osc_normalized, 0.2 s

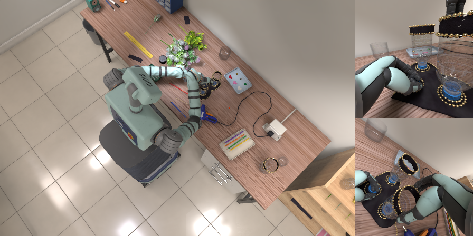R 536 -37 134, 0 0 -100, 84 -54 0, 65, tips 13 0 105, 18 78 105, 4 76 105. L 580 15 25, 7 -71 -70, -98 9 -19, 4, tips 12 -31 104, 17 -48 106, 4 -47 105. Base. Camera -136 -498 1753, 22 24 -95, 75 -66 1

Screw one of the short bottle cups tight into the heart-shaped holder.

[0.000, 0.000, 0.000, 0.000, 0.000, 0.000, -0.75, 0.002, -0.020, -0.001, 0.000, 0.021, 0.000, 0.000, 0.029, 0.000, 0.000, 0.000, 0.000, 0.000, 0.000, 0.000, 0.88, 0.000, 0.000, 0.000, 0.000, 0.000, 0.000, 0.000, 0.000, 0.000, 0.000, 0.000, 0.000]
